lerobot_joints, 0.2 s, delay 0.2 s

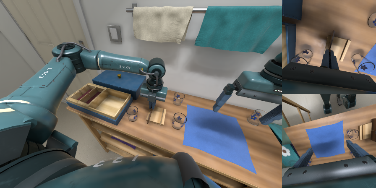R joints 115 49 -93 116 -68 97 -112, 376 -178 202, 0 0 -100, 0 100 0, 110. L joints 97 33 -98 108 -86 84 -102, 420 98 66, 0 0 -100, 6 -100 0, 3. Torso joints 318. Base. Head 22 42. Camera 107 32 433, 69 28 -67, 38 -93 0
{"right_j1.pos": 115.2, "right_j2.pos": 48.5, "right_j3.pos": -92.9, "right_j4.pos": 116.0, "right_j5.pos": -68.0, "right_j6.pos": 96.9, "right_j7.pos": -111.5, "right_grip.pos": 100, "left_j1.pos": 96.8, "left_j2.pos": 32.8, "left_j3.pos": -98.1, "left_j4.pos": 107.7, "left_j5.pos": -85.8, "left_j6.pos": 83.9, "left_j7.pos": -102.3, "left_grip.pos": 3, "t1.pos": 318.4, "forward.pos": 0.0, "left.pos": 0.0, "turn_left.pos": 0.0, "pan.pos": 22.1, "tilt.pos": 42.0}

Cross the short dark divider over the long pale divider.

{"right_j1.pos": 115.2, "right_j2.pos": 48.5, "right_j3.pos": -92.9, "right_j4.pos": 116.0, "right_j5.pos": -67.9, "right_j6.pos": 96.9, "right_j7.pos": -111.5, "right_grip.pos": 100, "left_j1.pos": 101.0, "left_j2.pos": 33.6, "left_j3.pos": -94.5, "left_j4.pos": 107.5, "left_j5.pos": -80.8, "left_j6.pos": 88.5, "left_j7.pos": -102.2, "left_grip.pos": 0, "t1.pos": 318.5, "forward.pos": 0.0, "left.pos": -0.1, "turn_left.pos": 0.0, "pan.pos": 22.1, "tilt.pos": 42.0}
